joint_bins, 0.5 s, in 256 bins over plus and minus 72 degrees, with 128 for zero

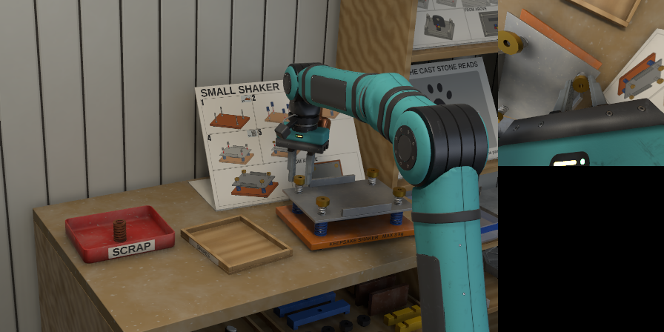R joints 27 15 84 0 80 41, 733 -338 108, 0 0 -100, 93 37 0, 28. Camera -315 905 762, 65 -67 -36, -71 -71 3

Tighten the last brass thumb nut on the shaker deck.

128 128 128 128 128 232 2
